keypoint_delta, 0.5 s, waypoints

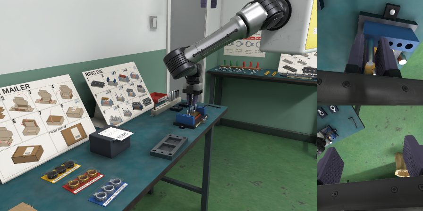R 318 -122 1689, 0 100 0, 73 0 68, 94. L 182 391 1285, 0 100 0, 86 0 -51, 21. Base. Camera 1271, 0 31 95, 100 0 0

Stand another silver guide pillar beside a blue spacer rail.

R500500500500499500500500500 L487452519504501499495500503 B500500500
